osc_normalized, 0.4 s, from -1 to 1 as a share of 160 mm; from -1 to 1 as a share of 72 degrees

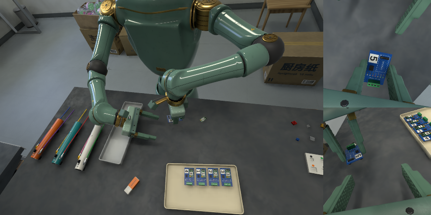R 555 142 68, -23 85 -48, 97 26 -1, 82. L 489 205 69, 3 -13 -99, -87 -50 4, 34. Camera 820 384 664, -49 -34 -80, -36 92 -17

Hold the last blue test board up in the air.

[-0.019, 0.071, 0.002, 0.007, 0.001, 0.000, -0.49, 0.140, -0.059, 0.112, -0.051, -0.137, -0.587, 0.99]
